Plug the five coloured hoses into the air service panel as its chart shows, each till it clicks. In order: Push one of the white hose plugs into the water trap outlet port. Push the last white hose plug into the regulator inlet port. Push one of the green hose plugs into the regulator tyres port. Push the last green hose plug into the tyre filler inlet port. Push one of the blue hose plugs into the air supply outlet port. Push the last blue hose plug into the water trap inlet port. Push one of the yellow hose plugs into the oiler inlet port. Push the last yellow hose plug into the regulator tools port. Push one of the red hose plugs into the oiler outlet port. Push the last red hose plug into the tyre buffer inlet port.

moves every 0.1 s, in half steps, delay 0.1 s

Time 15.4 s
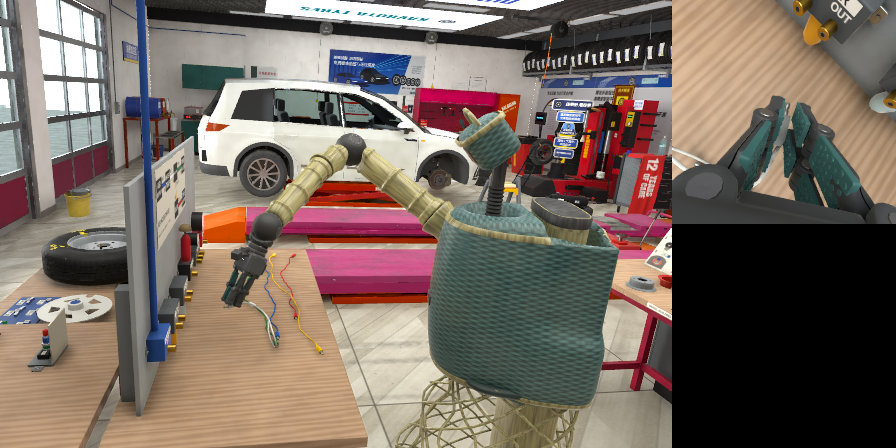C514 R435640579461588473443500582012e521538685

R473500600500538502500
R467502593502536500500
R456510569502534500500
R444512543502532500500e487496468
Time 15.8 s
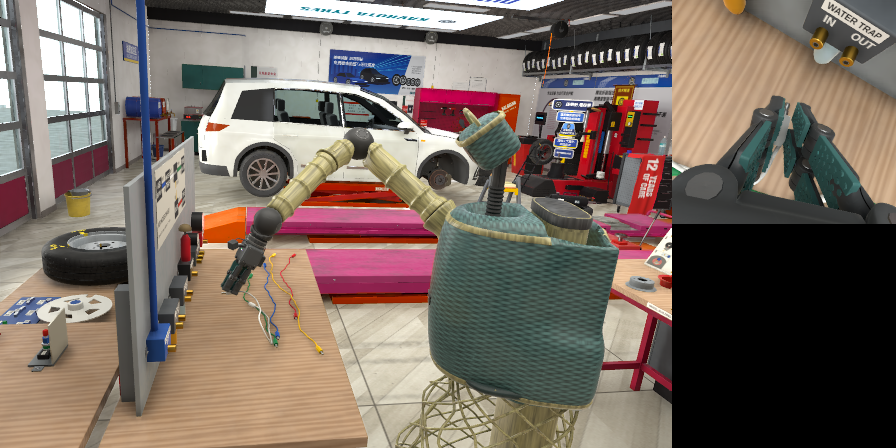C514 R428641600455588484467500594012e525535689

R449514517502524500500
R461510500502516502500
R479506496500508502500
hold
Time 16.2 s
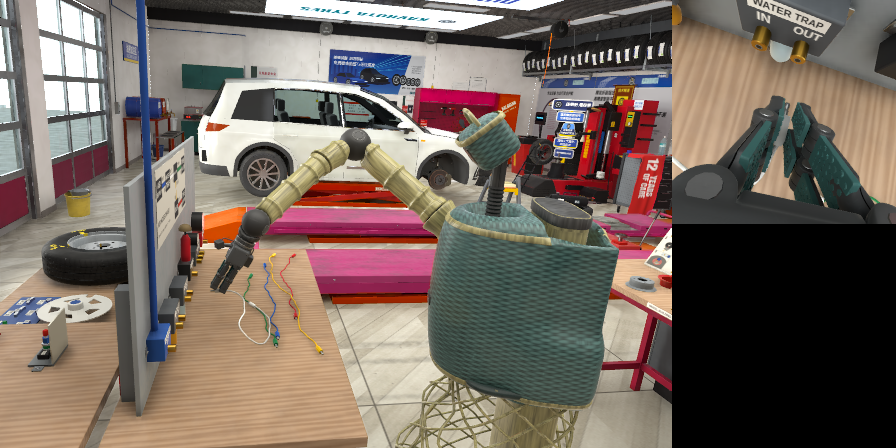C514 R418643604453588492483499599012e521536682

hold
hold
hold
hold
